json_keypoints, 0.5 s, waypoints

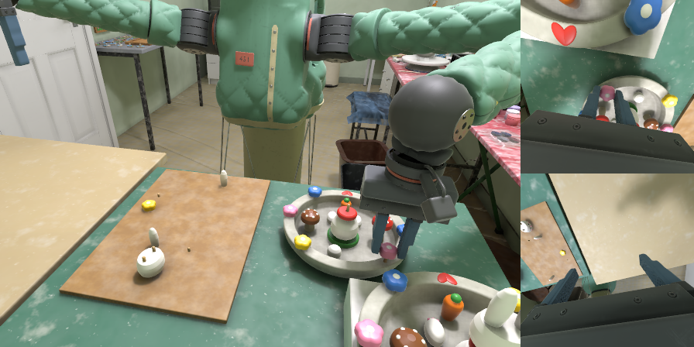R 754 -300 297, 0 0 -100, 0 -100 0, 110. L 788 374 67, 0 -1 -100, -3 -100 1, 26. Camera 1185 275 406, -83 -21 -51, -25 97 1
{"right": {"points": [754.4, -300.1, 416.6, 754.2, -235.3, 296.5, 754.2, -365.3, 296.8]}, "left": {"points": [787.9, 375.3, 187.1, 787.1, 351.5, 67.3, 788.6, 397.4, 67.0]}}

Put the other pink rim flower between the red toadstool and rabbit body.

{"right": {"points": [755.0, -299.7, 416.2, 754.9, -234.9, 296.1, 754.9, -364.9, 296.3]}, "left": {"points": [788.3, 376.4, 184.1, 787.5, 356.4, 64.2, 788.8, 395.1, 64.0]}}
